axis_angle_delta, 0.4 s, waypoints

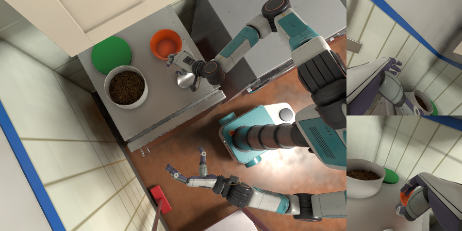R 311 -519 151, 31 -20 -93, 24 -93 28, 35, tips 15 23 122, 24 72 123, 6 73 123, -8 31 78, -18 32 70. L 470 -168 317, 0 -97 -26, -99 3 -13, 93, tips 20 20 118, 24 -117 111, 5 -107 122, -13 -105 120, -28 -102 98. Camera 478 -232 1207, -6 -10 -99, -87 50 0

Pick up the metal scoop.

right position: -15.2 4.0 -1.4; rotation: 0.18 -0.80 -0.57 9.7; thumb: 0.0 0.0 0.0; index: 0.0 0.0 0.0; middle: 0.0 0.0 0.0; ring: 0.0 0.0 -0.1; little: 0.0 0.0 0.0
left position: 0.0 0.0 0.0; rotation: 0.30 0.04 0.95 0.1; thumb: 0.0 0.0 0.0; index: 0.0 0.0 0.0; middle: 0.0 0.0 0.0; ring: 0.0 0.0 0.1
